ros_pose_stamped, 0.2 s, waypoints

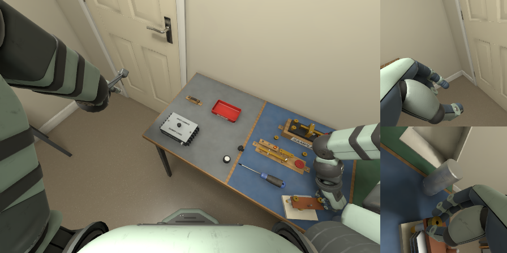R 220 -480 84, 1 -1 -100, -79 -61 0, 14, tips 14 24 105, 21 50 106, 5 53 106, -8 36 47. L 541 261 329, 53 -19 -83, -56 -81 -18, 18, tips 13 -18 105, 13 -61 106, 6 -37 62, -9 -34 55. Base. Head 0 58. Camera 123 -2 747, 53 0 -85, 0 -100 0
right_pose: {position: {x: 0.2201, y: -0.4797, z: 0.0841}, orientation: {x: 0.896, y: -0.443, z: 0.005, w: 0.001}}
right_gripper: {position: 0.0144}
right_thumb: {thumb_x: 0.0136, thumb_y: 0.0245, thumb_z: 0.1048}
right_index: {index_x: 0.0207, index_y: 0.0502, index_z: 0.1058}
right_middle: {middle_x: 0.0048, middle_y: 0.0528, middle_z: 0.1060}
right_ring: {ring_x: -0.0083, ring_y: 0.0360, ring_z: 0.0467}
left_pose: {position: {x: 0.5406, y: 0.2613, z: 0.3294}, orientation: {x: 0.905, y: -0.311, z: 0.292, w: 0.003}}
left_gripper: {position: 0.0179}
left_thumb: {thumb_x: 0.0128, thumb_y: -0.0183, thumb_z: 0.1045}
left_index: {index_x: 0.0126, index_y: -0.0606, index_z: 0.1055}
left_middle: {middle_x: 0.0055, middle_y: -0.0369, middle_z: 0.0619}
left_ring: {ring_x: -0.0085, ring_y: -0.0339, ring_z: 0.0553}
base: {forward: 0.0000, left: 0.0000, turn_left: 0.000}
head: {pan: 0.001, tilt: 1.013}

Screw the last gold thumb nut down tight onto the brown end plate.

right_pose: {position: {x: 0.2198, y: -0.4797, z: 0.0848}, orientation: {x: 1.000, y: -0.002, z: 0.003, w: 0.003}}
right_gripper: {position: 0.0307}
right_thumb: {thumb_x: 0.0127, thumb_y: 0.0174, thumb_z: 0.1042}
right_index: {index_x: 0.0203, index_y: 0.0601, index_z: 0.1049}
right_middle: {middle_x: 0.0049, middle_y: 0.0588, middle_z: 0.1054}
right_ring: {ring_x: -0.0083, ring_y: 0.0338, ring_z: 0.0529}
left_pose: {position: {x: 0.5399, y: 0.2611, z: 0.3299}, orientation: {x: 0.903, y: -0.316, z: 0.290, w: 0.005}}
left_gripper: {position: 0.0180}
left_thumb: {thumb_x: 0.0126, thumb_y: -0.0185, thumb_z: 0.1047}
left_index: {index_x: 0.0123, index_y: -0.0611, index_z: 0.1054}
left_middle: {middle_x: 0.0055, middle_y: -0.0370, middle_z: 0.0621}
left_ring: {ring_x: -0.0085, ring_y: -0.0339, ring_z: 0.0554}
base: {forward: 0.0002, left: 0.0005, turn_left: 0.000}
head: {pan: -0.002, tilt: 1.011}
